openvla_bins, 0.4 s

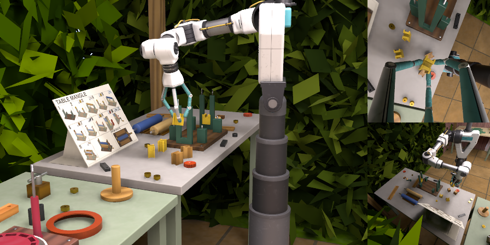R -16 -21 2030, 16 88 45, 85 11 -51, 34, tips 0 -25 199, 19 11 199, -20 11 199. Base. Camera 634, -1 -97 -24

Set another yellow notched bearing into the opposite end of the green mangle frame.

130 107 150 128 187 138 27 128 128 128 128 128 128 128 128 128 128 128 128
